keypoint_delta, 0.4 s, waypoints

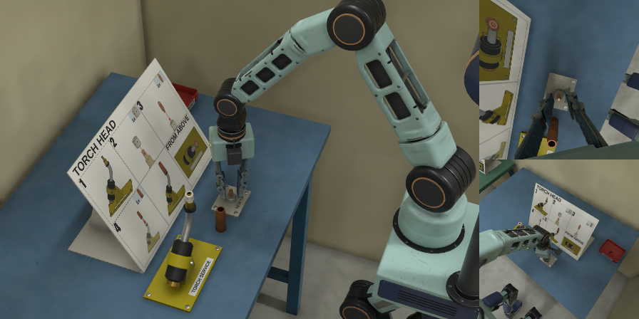R -14 1371 1326, -1 100 0, 99 1 16, 28. Camera 2217, 0 69 72, 100 0 0

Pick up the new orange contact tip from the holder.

R500500499527500506472500497
